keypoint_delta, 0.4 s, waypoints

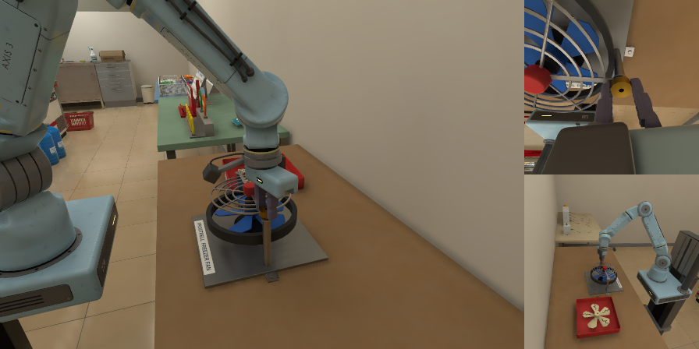R -3 287 489, 0 100 0, 57 0 -82, 25. Base. Camera 429, -1 41 91, 100 2 0

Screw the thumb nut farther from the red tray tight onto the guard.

R512500500537500498461500505 B500500500
